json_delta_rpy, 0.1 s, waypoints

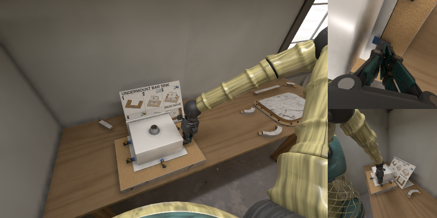R 557 -318 944, 0 0 -100, 17 -99 0, 3. Base. Head -19 41. Camera 129 -28 1609, 71 -24 -66, -32 -95 0

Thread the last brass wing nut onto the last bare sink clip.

{"arm": {"position": {"x": 11.4, "y": 2.4, "z": -12.0}, "rotation": {"roll": -0.2, "pitch": -0.1, "yaw": -0.2}, "grip": 0.00}, "base": {"forward": -0.1, "left": 0.0, "turn_left": -0.1}, "head": {"pan": 0.5, "tilt": 0.5}}
